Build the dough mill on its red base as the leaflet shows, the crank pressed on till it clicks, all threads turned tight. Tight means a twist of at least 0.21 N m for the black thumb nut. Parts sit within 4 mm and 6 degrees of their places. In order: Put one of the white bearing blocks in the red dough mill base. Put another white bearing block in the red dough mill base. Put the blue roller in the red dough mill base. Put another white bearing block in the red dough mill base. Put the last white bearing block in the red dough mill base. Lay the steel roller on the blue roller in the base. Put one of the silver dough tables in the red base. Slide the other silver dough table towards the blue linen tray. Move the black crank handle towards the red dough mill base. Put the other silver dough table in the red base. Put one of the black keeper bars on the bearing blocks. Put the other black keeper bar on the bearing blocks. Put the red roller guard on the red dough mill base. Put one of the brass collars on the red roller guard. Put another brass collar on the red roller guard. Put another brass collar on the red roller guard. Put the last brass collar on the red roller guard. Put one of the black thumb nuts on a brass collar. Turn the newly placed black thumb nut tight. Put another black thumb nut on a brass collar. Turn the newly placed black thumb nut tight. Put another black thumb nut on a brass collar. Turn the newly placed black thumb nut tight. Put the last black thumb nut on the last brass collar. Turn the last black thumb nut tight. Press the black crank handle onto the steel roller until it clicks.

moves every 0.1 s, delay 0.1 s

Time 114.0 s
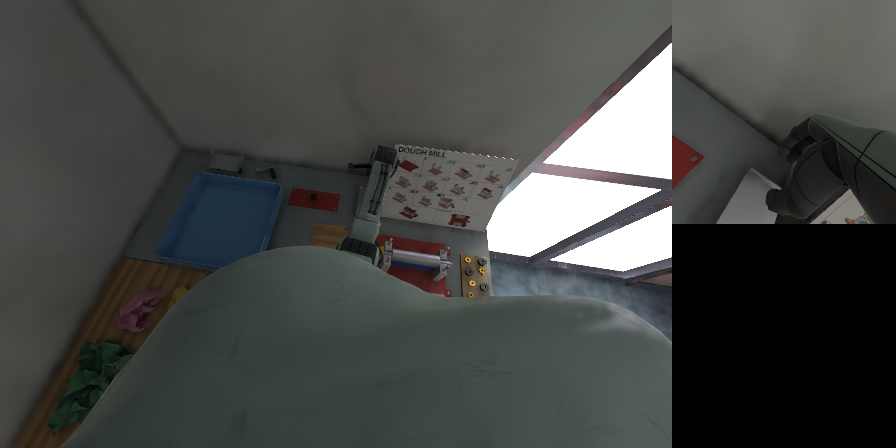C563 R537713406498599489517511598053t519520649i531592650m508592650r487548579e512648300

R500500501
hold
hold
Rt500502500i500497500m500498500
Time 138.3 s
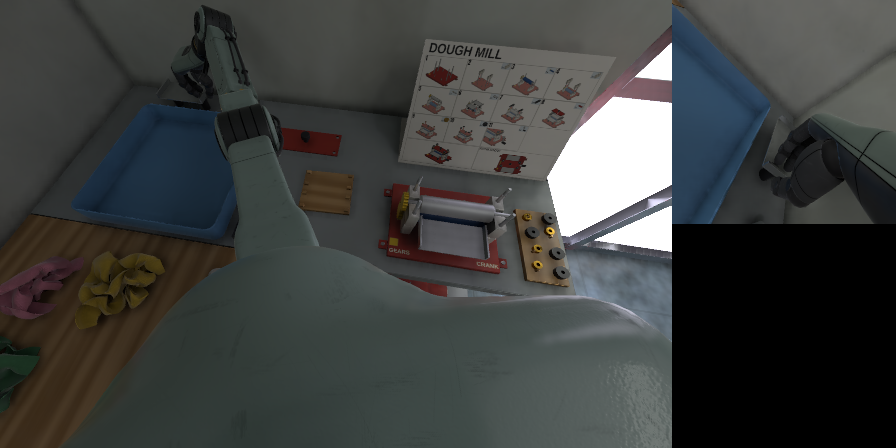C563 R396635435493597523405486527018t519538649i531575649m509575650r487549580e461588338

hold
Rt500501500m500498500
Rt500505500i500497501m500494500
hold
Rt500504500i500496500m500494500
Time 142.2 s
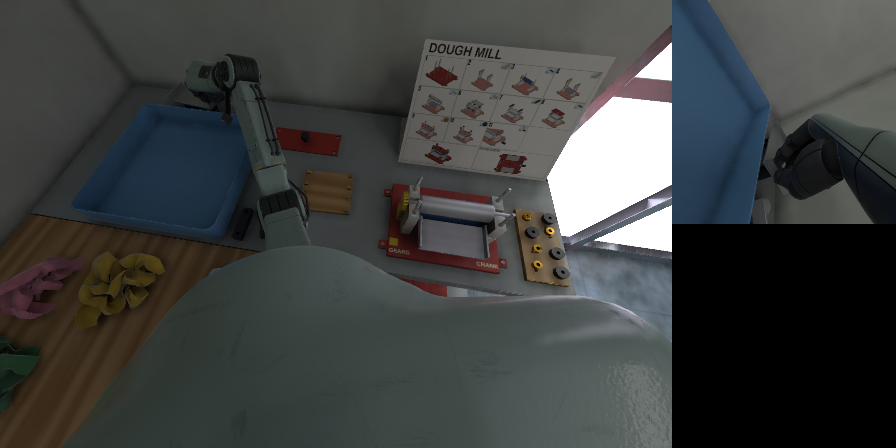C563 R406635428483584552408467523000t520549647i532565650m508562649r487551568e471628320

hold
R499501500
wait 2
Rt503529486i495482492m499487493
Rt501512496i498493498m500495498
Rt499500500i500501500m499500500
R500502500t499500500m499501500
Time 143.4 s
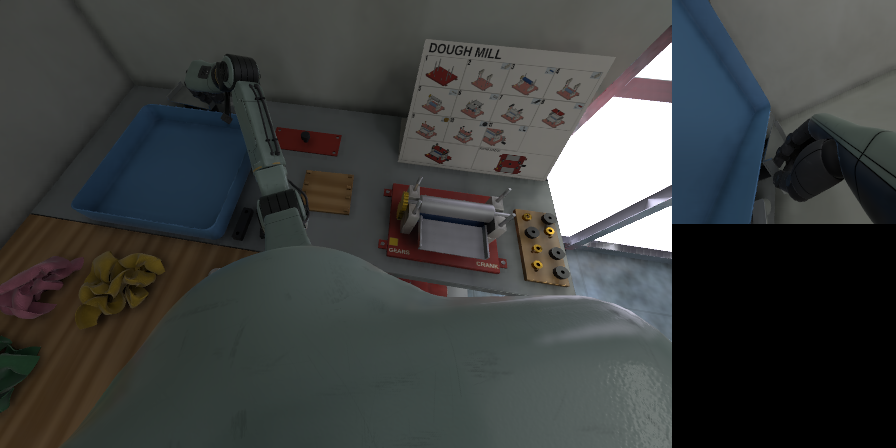C563 R406635428483584552408467523000t520547647i532567649m508563649r487551568e471628320

Rt500488501i500511500m500516501r500499506
Rt500491502i499507501m500512501r500497508
Rt500496501i499503501m500504501r500499507
Rr500499505
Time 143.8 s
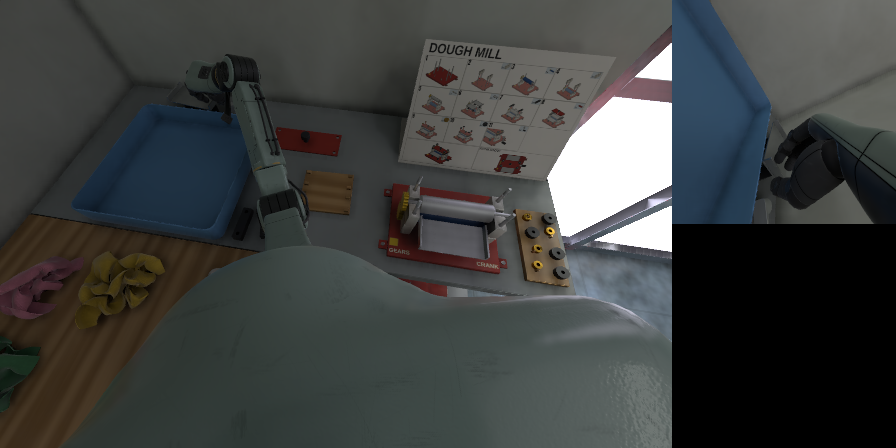C563 R406635428483584551408467523022t520536649i531576650m508577650r487549577e471628320

Rm500498500r500500503
Rr500500502
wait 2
R500499500
R500490501500501500500
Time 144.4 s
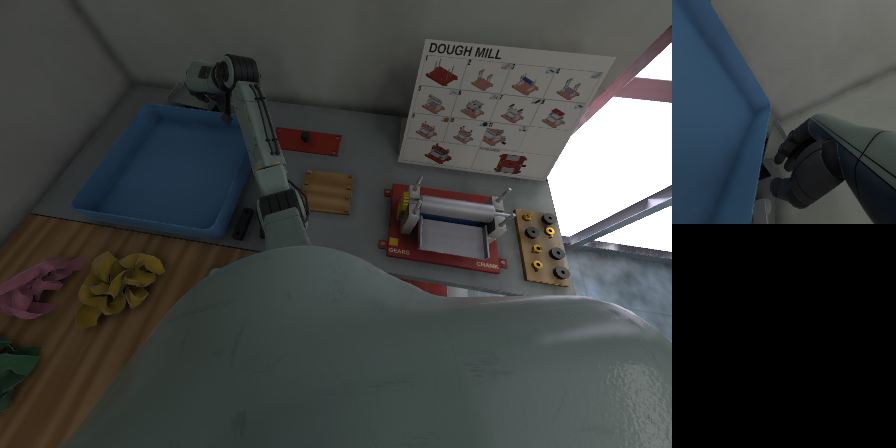C563 R406635428483584551408467523021t520536648i531576650m508576650r487549579e471628320

R501479501498503499500
R504478503494509499500
R508484507490516498500
R511493511485523498500
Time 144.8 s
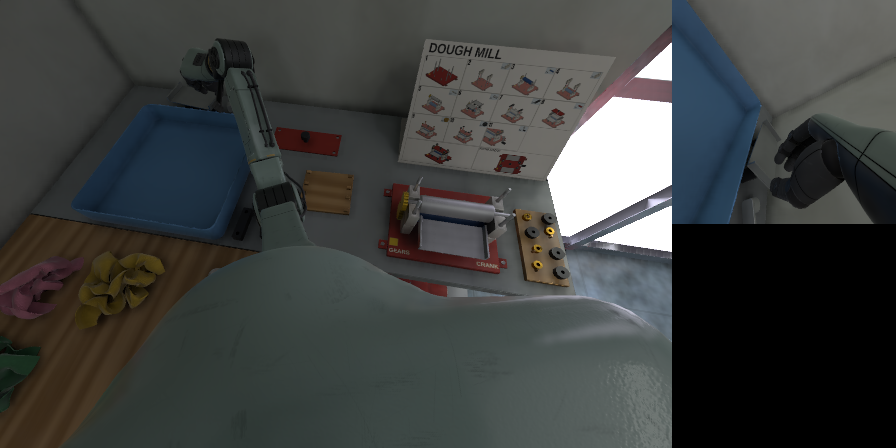C563 R409628429491589546412472538021t520536648i531576650m508576650r487549579e468623324

R514499514482529499500
R516505515481531501500
R518509515481532503500
R518515515482530504500
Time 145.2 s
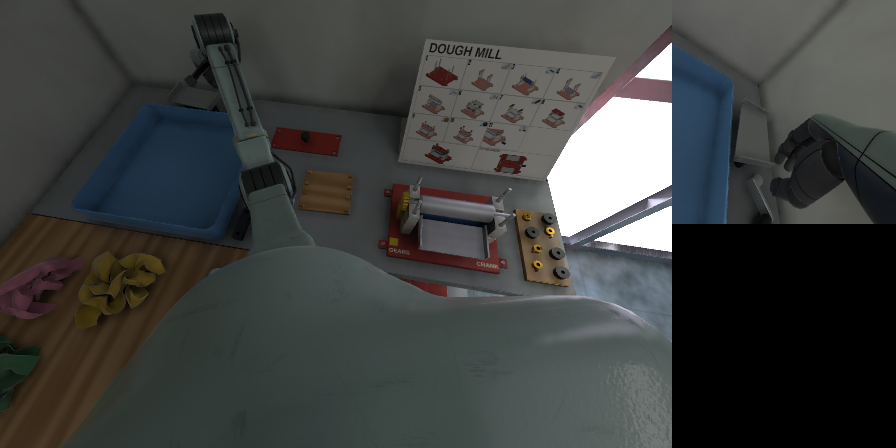C563 R416630434504598518440488579021t520536648i531576650m508576650r487549579e464611330

R516521514485527506500
R512523509490520505500
R507522504495511503500
R503515501498504501500
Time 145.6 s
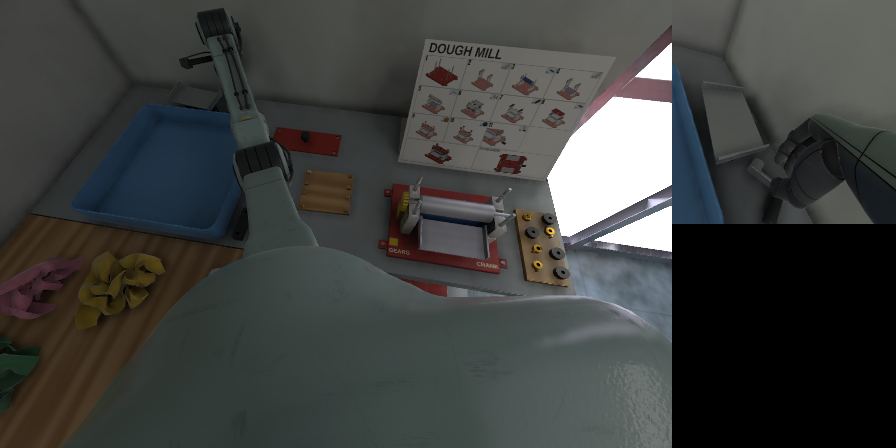C563 R421640438500600500467500595021t520536648i531576650m508576650r487549579e464605333

hold
hold
R500500500
hold
R500504500
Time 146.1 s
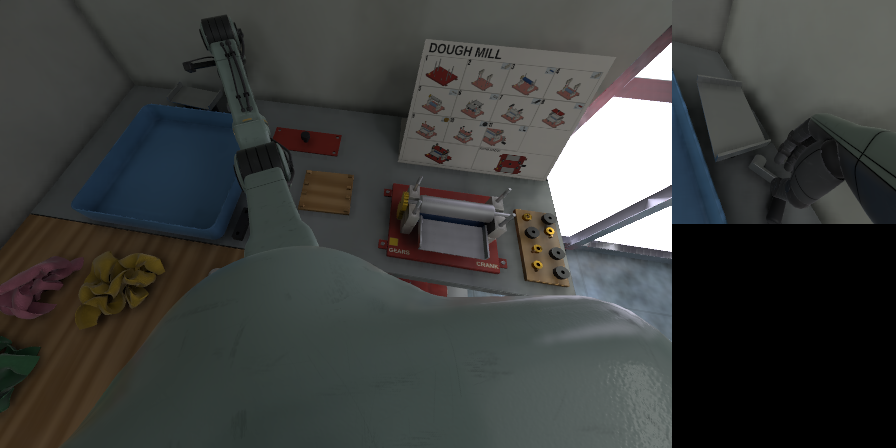C563 R421641438500600500467500595021t520536648i531576650m508576650r487549579e464606333

R500513500500501500500
R500518499
R500517499500501500500
R500511500
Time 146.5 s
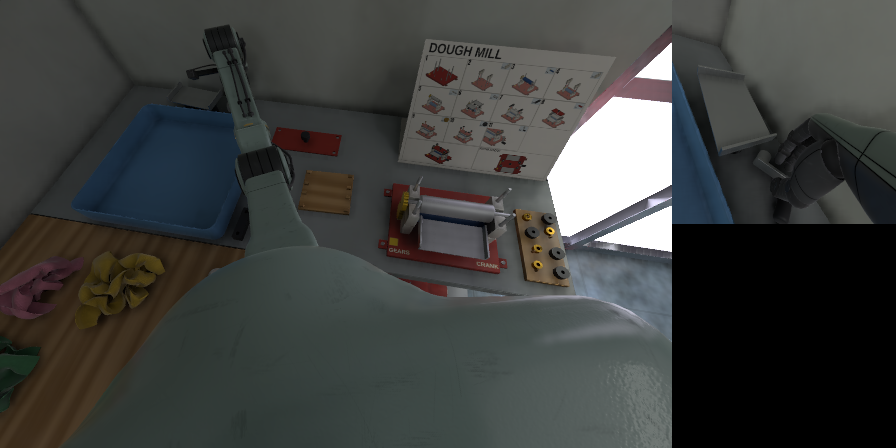C563 R421647438500600500469500595021t520536648i531576650m508576650r487549579e465608331

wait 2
R500500500
hold
Rt500502500i500497500m500497500
Rt500504500i500495500m500495500
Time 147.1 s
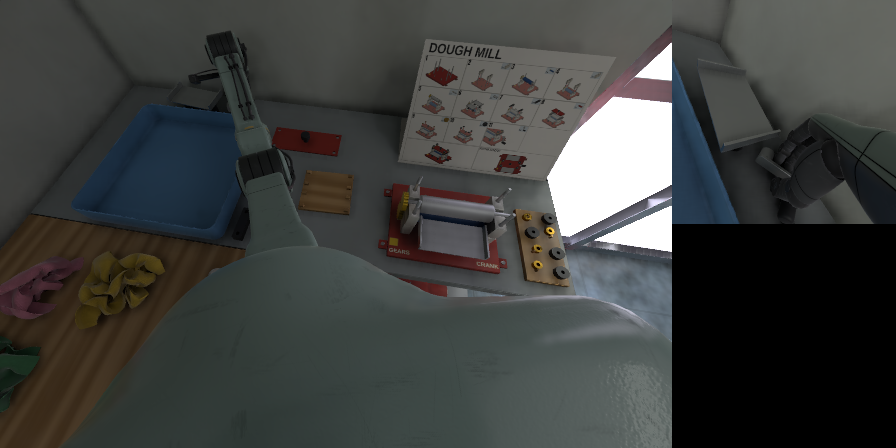C563 R421648438500600500469500595019t520537648i531575650m508575650r487549579e465608331

Ri500495500m500495500
Rt500504500i500495500m500495500
Rt499504500i500495500m500495500
Rt499504500i500494500m500495500
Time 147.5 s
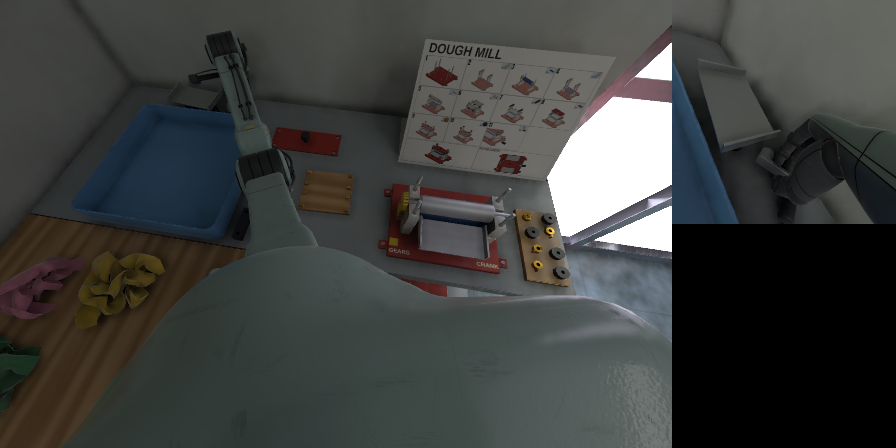C563 R421648438500600500469500595009t520541649i531570650m508569650r487549579e465608331

Rt500504500i500494500m500495500
Rt500504500i500495500m500495500
Rt501505498i499497498m500497498
Rt502521492i497490495m499491494r500500498
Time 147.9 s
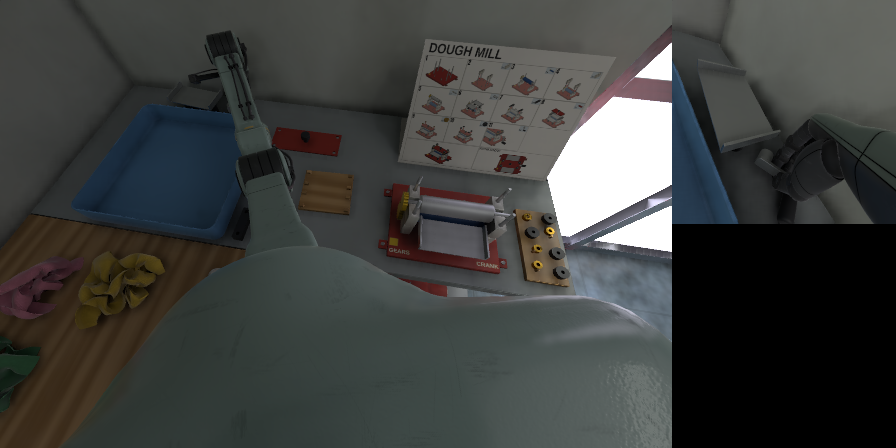C563 R421648438500600500469500595002t519544649i531564651m508565651r487549579e465608331

Rt505535483i496484492m498484490r500500496
Rt506539480i495481491m498482489
R500493500i495481491r500500497
R500482500i497480491m500482490r500500497
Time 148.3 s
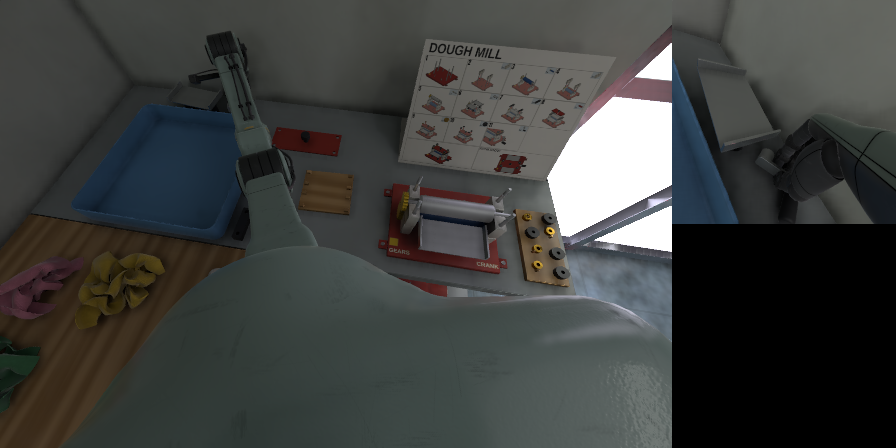C563 R421648438500600500469500595000t519547647i526565650m507564649r487549576e465608331

R505474498t505536481i502478490r500500497
R515473495500499500500r500501497
R528478490500498500500r500501497
R541486484499498500500
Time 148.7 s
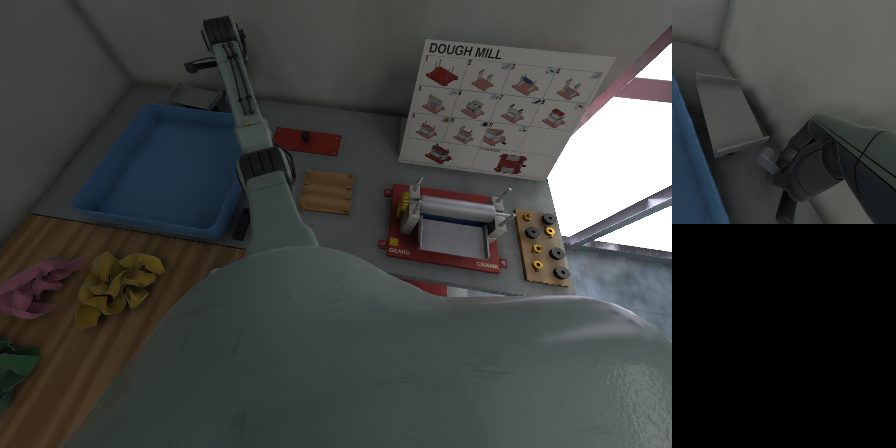C563 R426638436500600501468499595000t521547647i527564650m510564649r487549572e468610332

R551494480499497500500t503536481i498479490r500501497
R558498478499496500500
R561501477499496500500i497481491m496482489r500501498
R562502477499496499500t502537481i493484492m495480488r500501498
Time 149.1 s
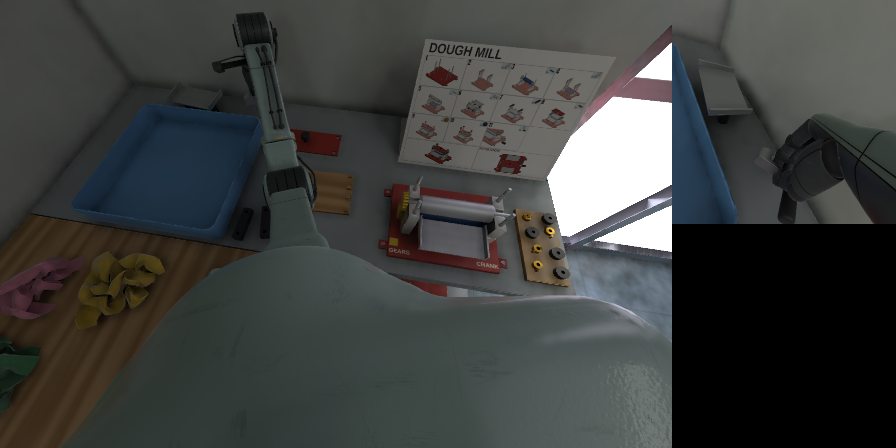C563 R449635427499600501464498593000t521546647i534562649m511565650r487551569e481623327

R561503477498496499500i492486493
R562503477498497500500
R563504476499497500500t506537482i496482492m497481489
R563503476499496500500
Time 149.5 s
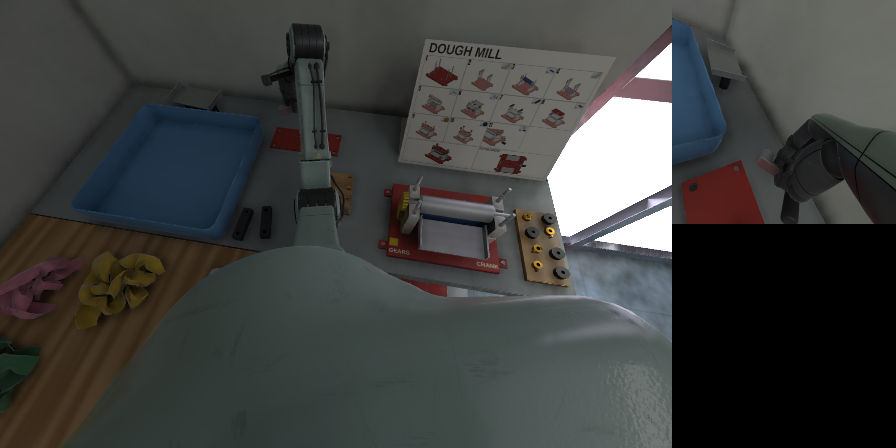C563 R476636417500600501459499591000t518547647i529564649m509564649r487551567e496632321

R562503476498496500500i498480491
R562504477498496500500
R561505478499496500500i500478490
R559506478499497500500
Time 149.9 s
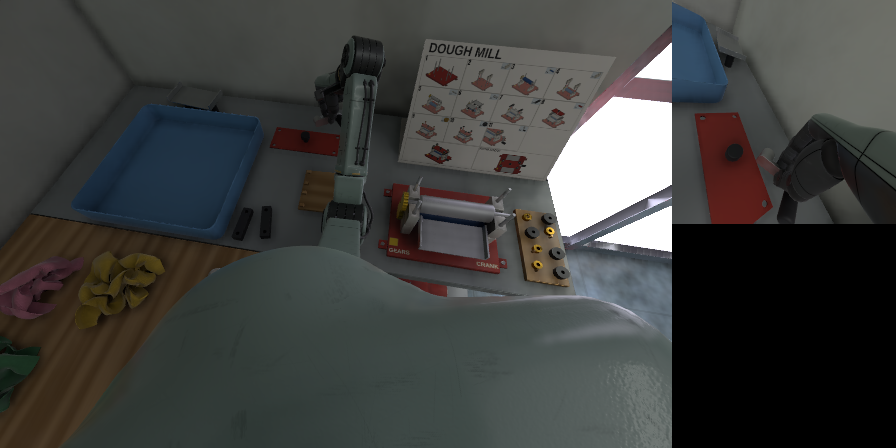C563 R503637406499600501453499588000t519547648i525564650m510563649r487551567e511635315

R551508480499497500500t504537481i499480490
R537509486i495485493m496480488
R522510491499499499500i494488495
R510506496
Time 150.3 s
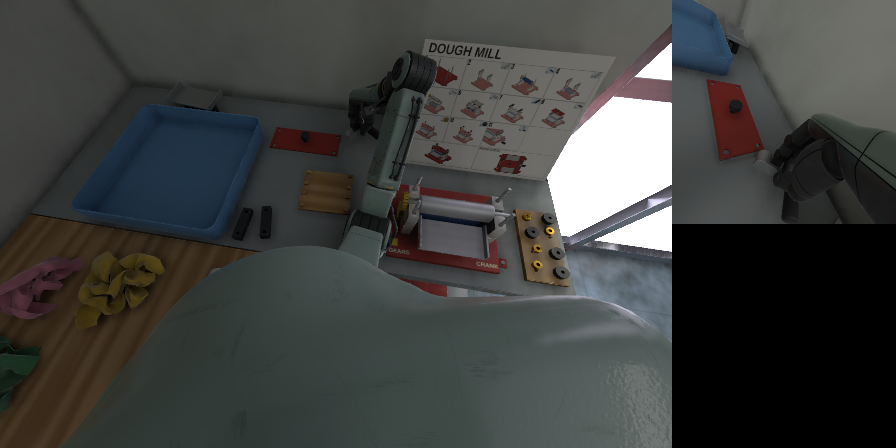C563 R522641399499600501450499587000t519546648i532562649m508565650r487551567e520637311

Ri495485492m499481488
Ri495482492
hold
hold
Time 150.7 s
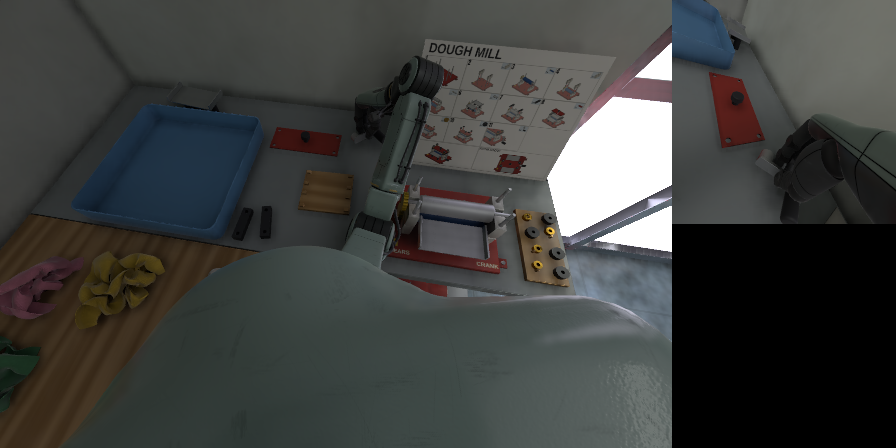C563 R524642398500600500450500587000t518547647i529564650m507564649r487551567e520637311

hold
Ri497481491m499482490
R500499500
hold
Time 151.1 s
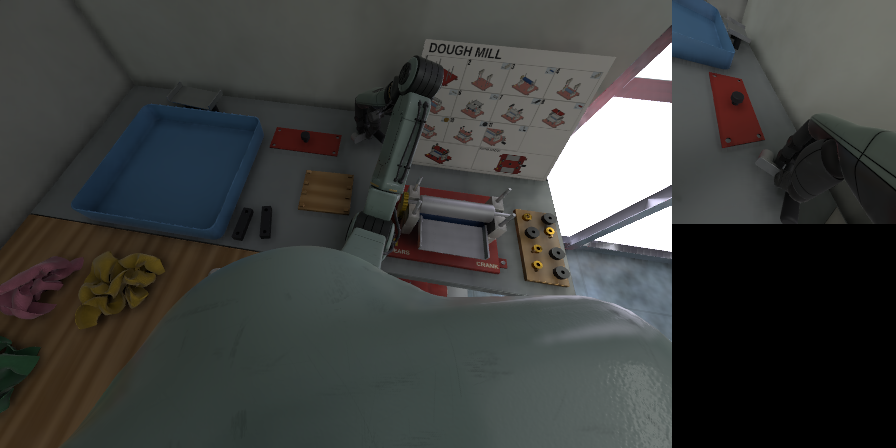C563 R524642398500600500450500587000t518546647i529564650m510564649r487551567e520637311

R500499500i497482491m496481488
hold
hold
R500504500501501503500t506537481i495485493m499481489
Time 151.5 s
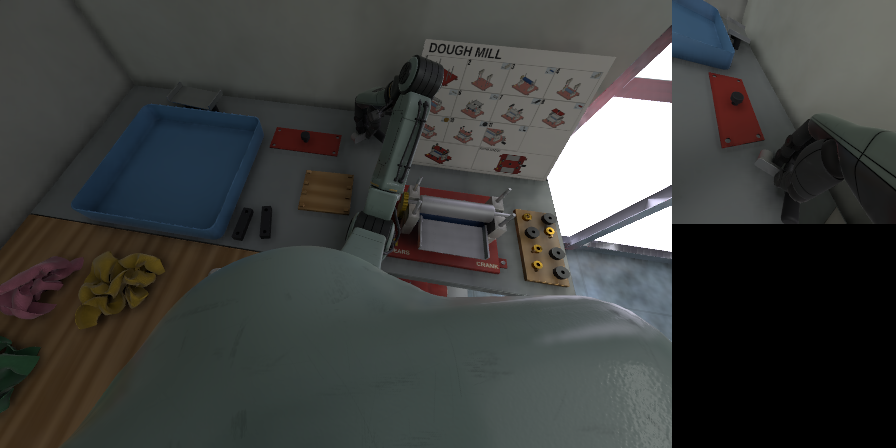C563 R524642398500600500450500587000t517546647i533562649m506564649r487551567e520637311

R500510500502502506500
R500514499502502505500
R501499500500500500500
hold
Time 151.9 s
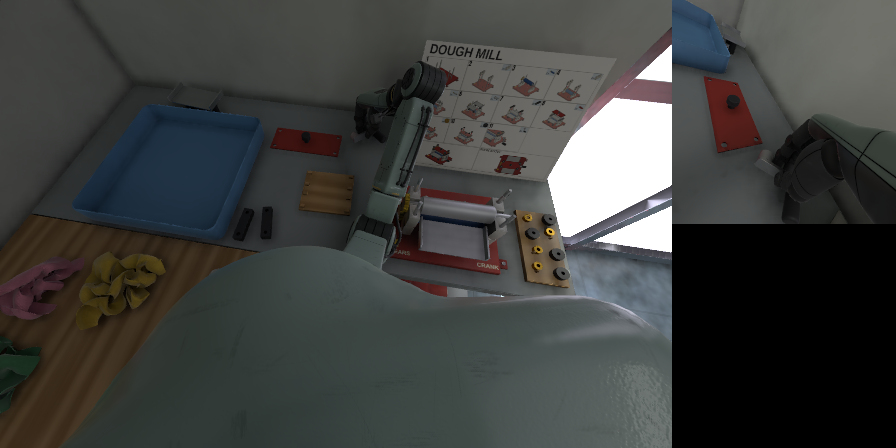C563 R524643399495600503451495587000t518546647i532563649m509565649r487551567e521638309

R501499499500500500500
Rt507537481i495484493m497480488
hold
R501500501500500500500
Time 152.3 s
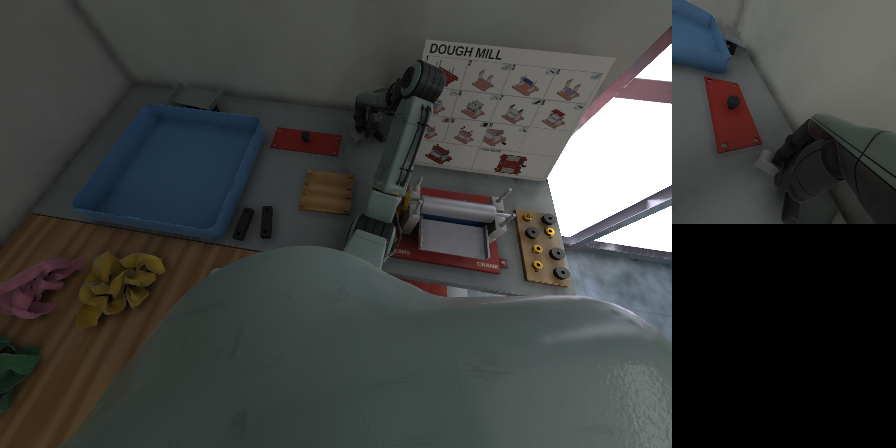C563 R524642400495600503451495587000t518547647i532563650m507564649r487551567e521638310

R502497501
R502493500
R501491500i495482492m499481489
R500493500
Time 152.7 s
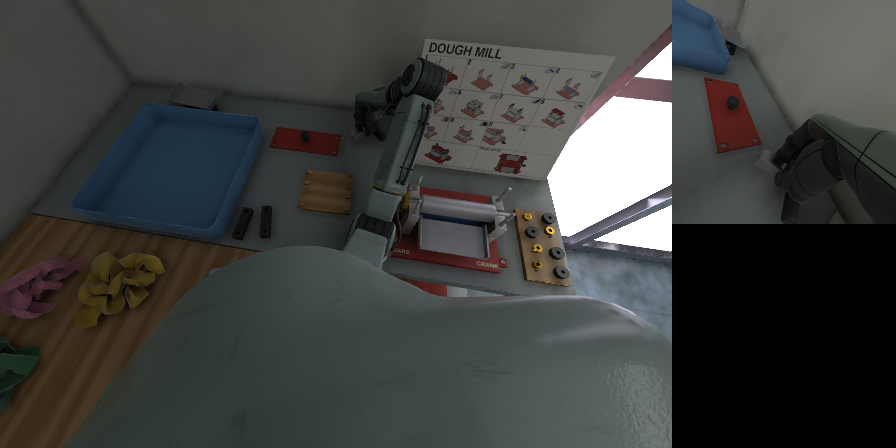C563 R523640399495600503451495587000t518547647i532563650m507564649r487551567e521637310

hold
Rt508537481i494484492m497480488
hold
R500500500
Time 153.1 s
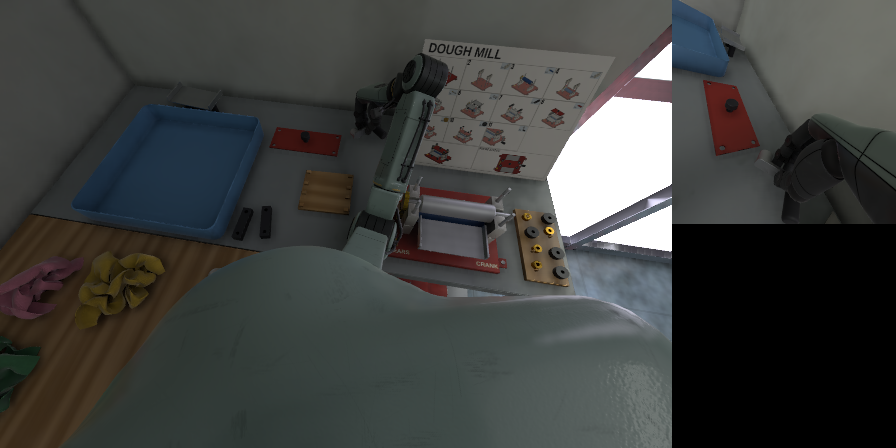C563 R523639400495600503451495587000t518546647i531563650m508564649r487551567e521637311

Ri496481491
hold
Re499497497
Ri491488494m499480488e498494495
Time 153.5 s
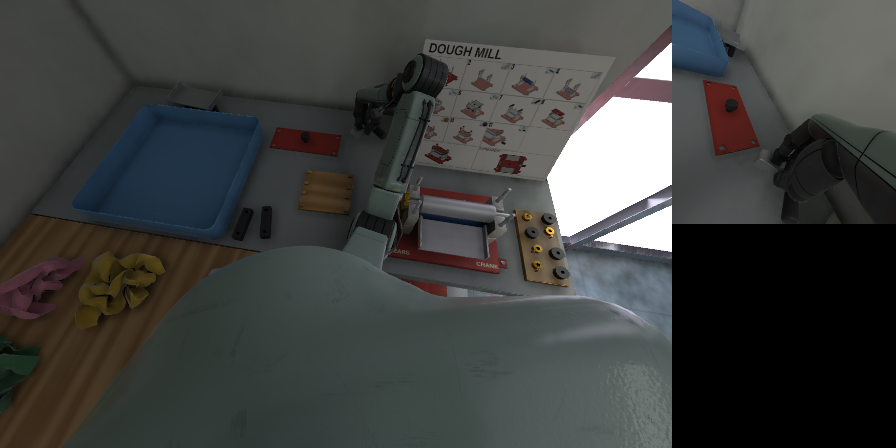C563 R523640400495600503451495587000t520545648i536561649m507565650r487551567e521637311

R500501500e498493494
Ri492486493e497492493
Ri494480491m499482489e497490492
Re497489492
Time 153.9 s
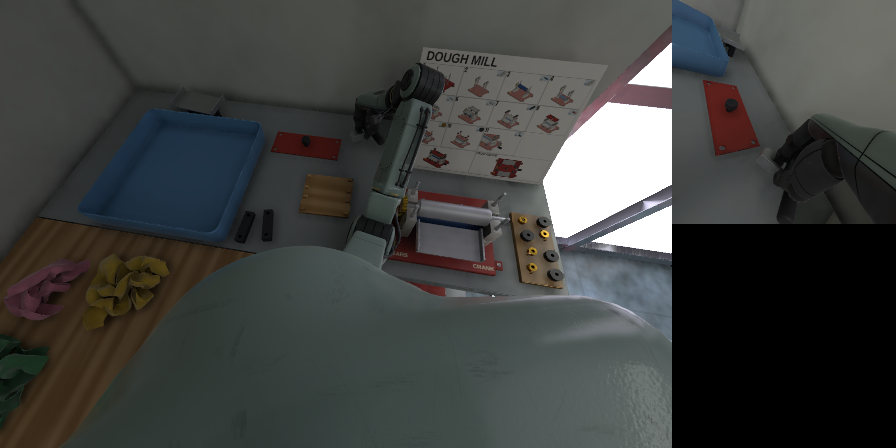C563 R523647400495600503451495587000t520547647i528565650m507563649r487551567e520640308

Rt506536482i498478490m499483490e497488492
Rt504536482i502475488m499485491e497487492
Re497487492
Re497488493
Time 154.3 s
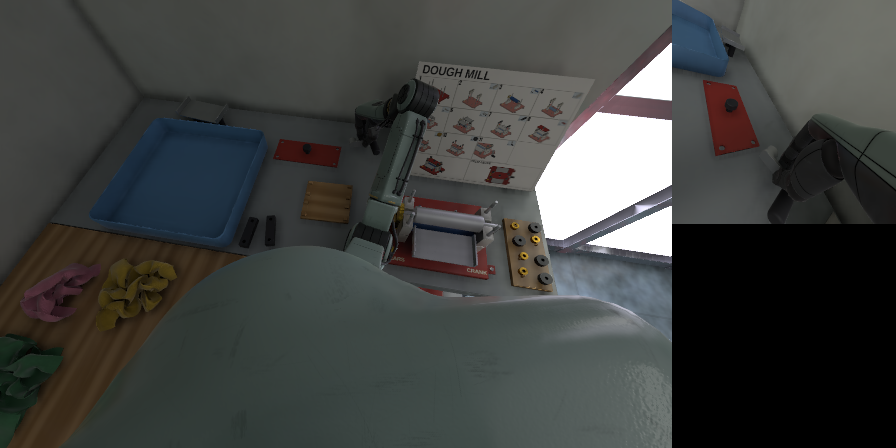C563 R523655400495600503451495587000t523547647i527566650m507562648r487551567e519642304

R500499499t501536482i497478490m500486492e498490494
Re498492495
R500499500t499536482e499493497
Re499495498
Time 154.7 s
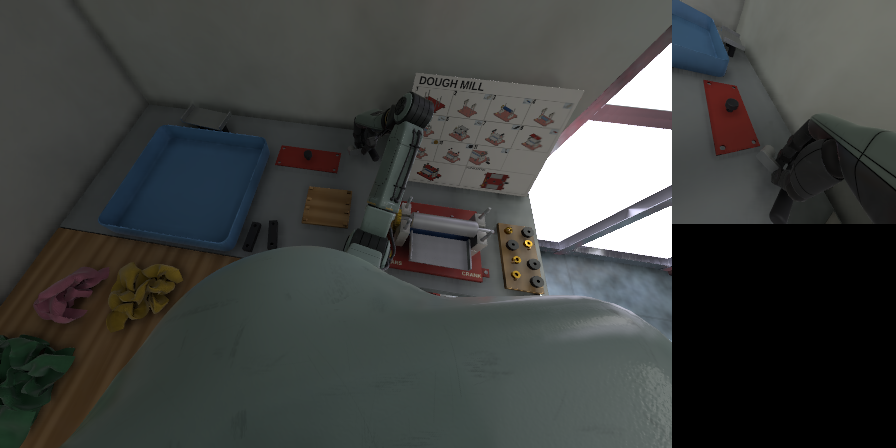C563 R523661400495600503451495587000t523547647i527566650m505561648r487551567e518645302

Ri498476489m502487493
hold
Rt499536482i497478489m501486492
Rt497537481i495482491m499484490
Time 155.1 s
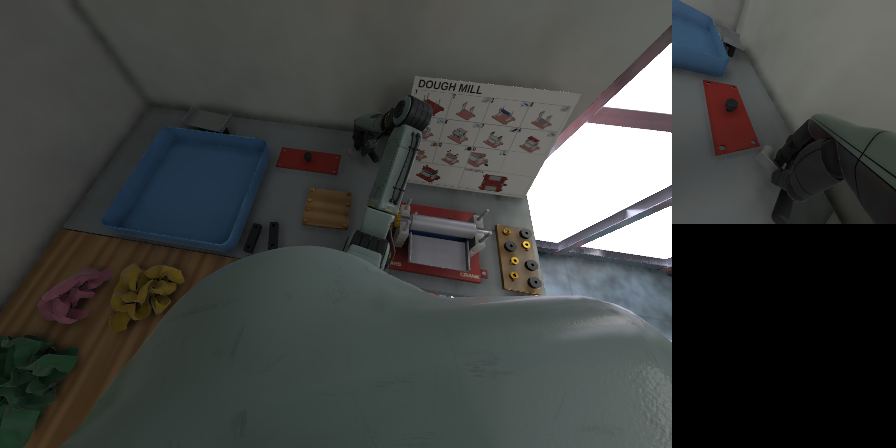C563 R523662400495600503451495587000t523546648i533563650m509564649r487551567e518645302

Ri494484492
R500500500501500499500
R500506498502501497500t500536482i496480491m504485492
R500511496503502495500
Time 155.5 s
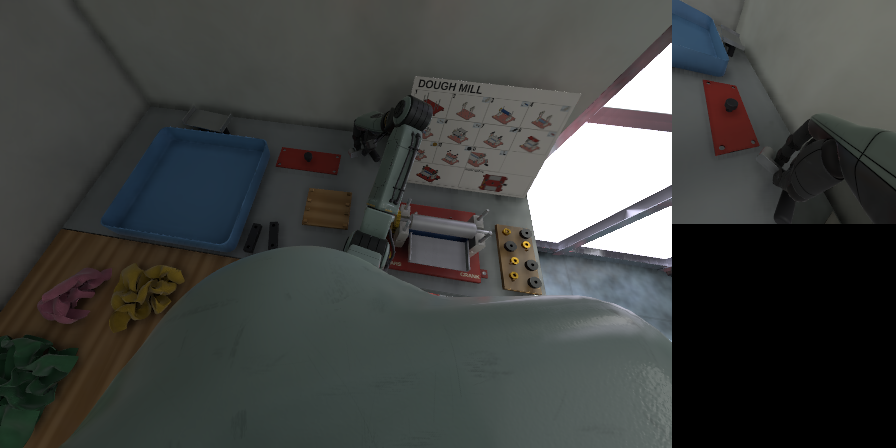C563 R524662400497600505451494587000t520547648i530565650m502562648r487551567e517646301

R501513496504502493500
R501512496504501493500t499537482i494482492
R501512497
R500511499501500499500
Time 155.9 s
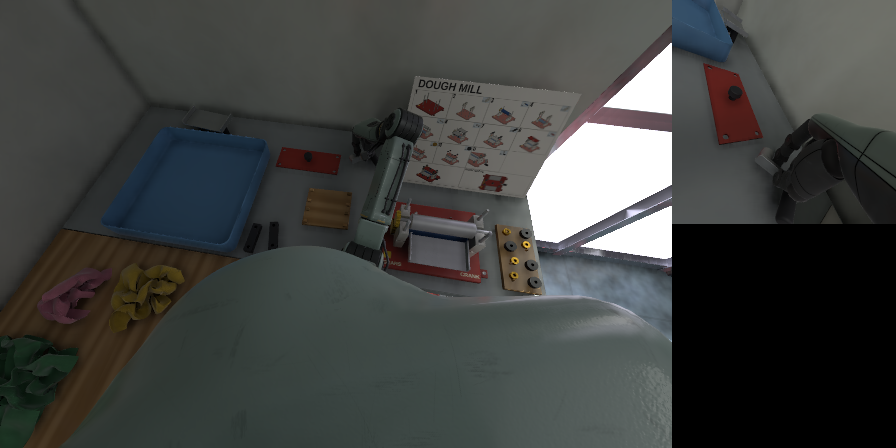C563 R524668398506599510453494588000t519546648i531564650m502563649r487551567e514650295

R500506500i495480491m504484491
hold
Rt499536482i497478490
Rt502537481i500479489m496484491
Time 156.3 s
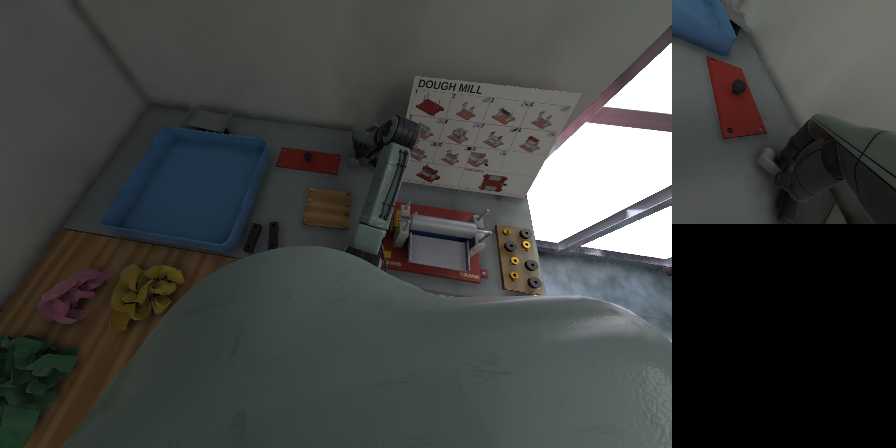C563 R524670398506599510453494588000t516546648i526562649m511564649r487551567e514650295

Ri500481491
hold
R501499500
R501500500t508537482i501479489m505483490
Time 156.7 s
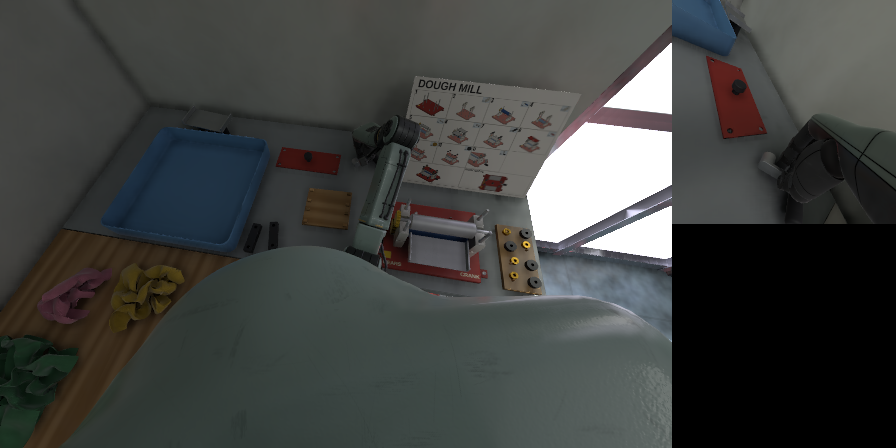C563 R524670398506599510453494588000t512546647i524563649m502564649r487551567e514650295

hold
Ri500480490
Ri497486493m502482490
Rt507536483i497487494
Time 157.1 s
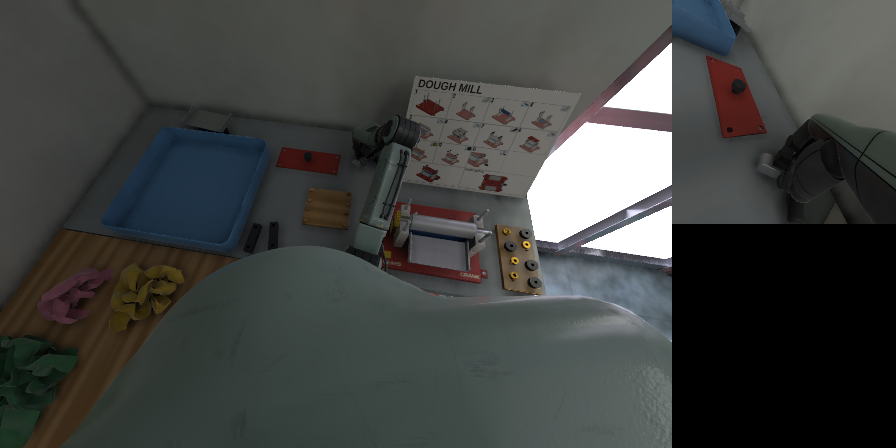C563 R525670398506599510453494588000t513546647i529561648m505565650r487551567e514650295

Rt503518494i499493498m501491496
Rt500499500i501499500m499500500
Ri500500499m499500500
Rt500500499m499501499
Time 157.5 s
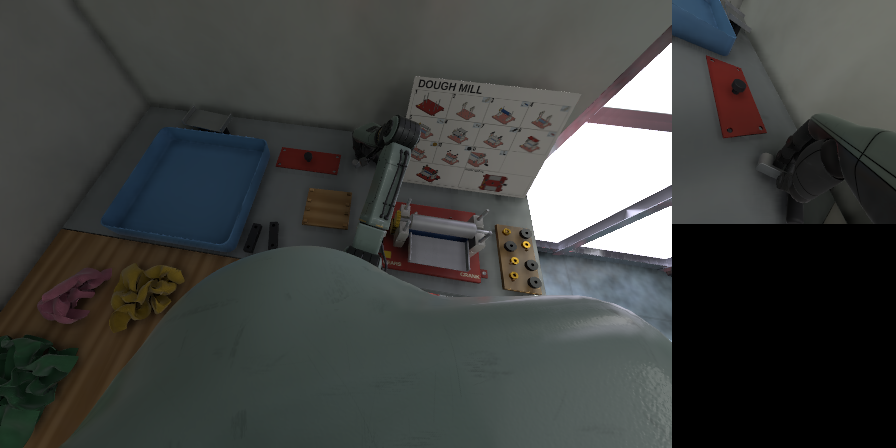C563 R525670398506599510453494588002t513543648i530561649m505566650r487551567e514650295

Rt500501499i500501499
Rt500500499i500502500m500502499
Rt501496500i500507501m500505500r500499501
Rt504492500i500513501m501510500r500498506
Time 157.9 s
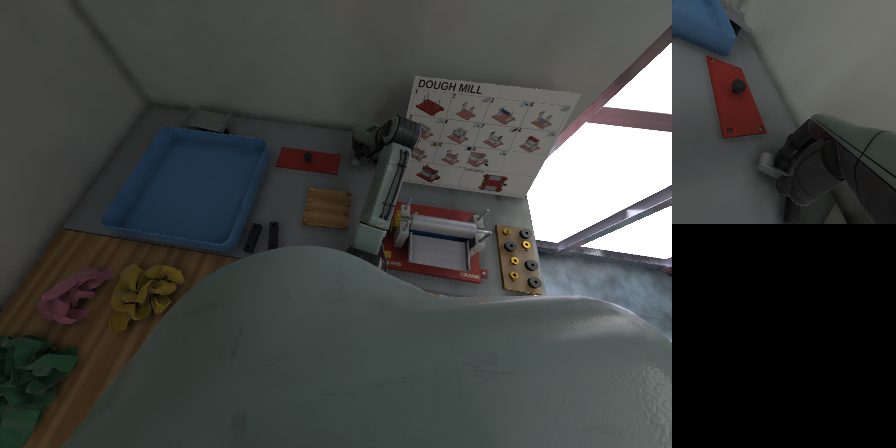C563 R525670398506599510453494588004t513542647i530563648m505568649r487551567e514650295

Rt505494501m503508500
Rt504497501i501506501m503504501r500499507
Rt503500501r500499507
Rr500499506
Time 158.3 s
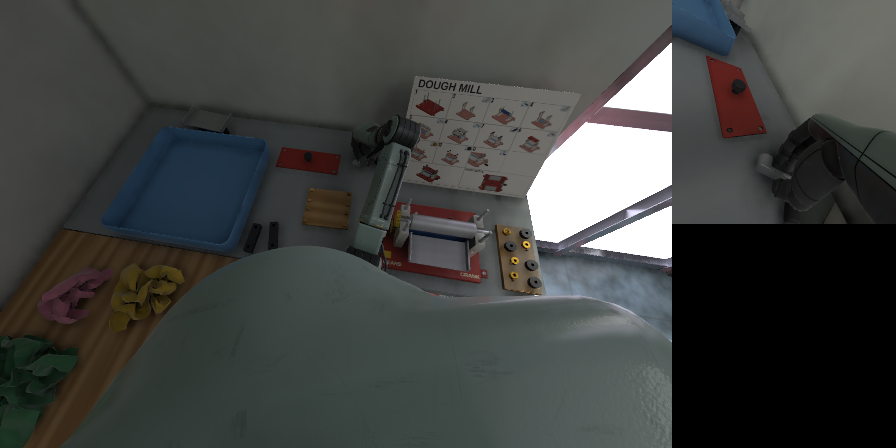C563 R525670398506599510453494588021t518536648i531575650m508577650r487549575e514650295

R500492500
R500481500
R494474502500499500500i500501500
R484472504500498500500
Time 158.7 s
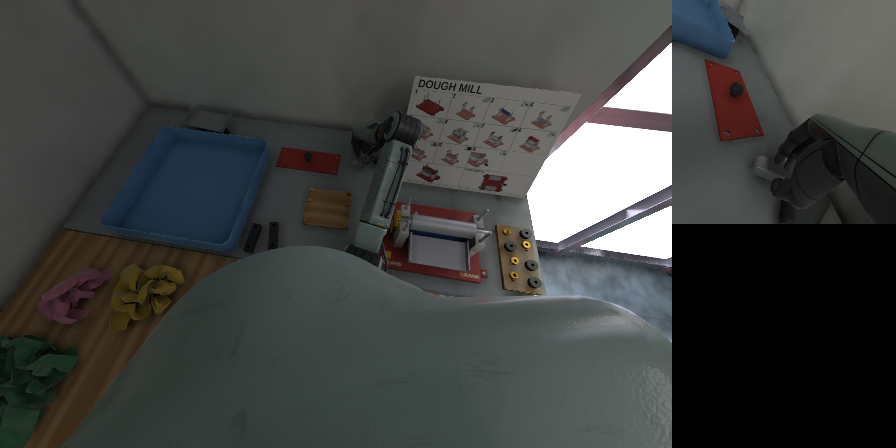C563 R524665398506599510452494588020t519536649i531575650m508576650r487548579e514649297

R468476507500495501500
R453483512500491501500
R443488515500490501500
R439492515501489502500
